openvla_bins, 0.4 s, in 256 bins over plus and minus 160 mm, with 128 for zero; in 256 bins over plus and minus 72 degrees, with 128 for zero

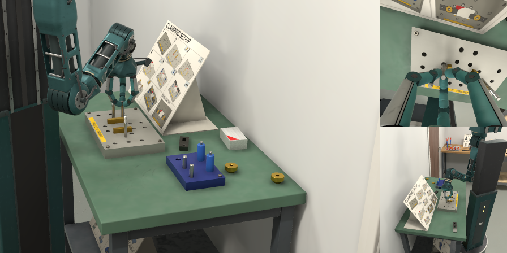R -213 -77 1990, -4 92 39, 5 39 -92, 6, tips 0 -12 151, 10 6 150, -9 5 150. Base. Camera 787, 3 -92 -38

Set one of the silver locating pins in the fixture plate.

128 135 131 129 128 127 11 128 128 128 128 128 128 128 128 128 128 128 128
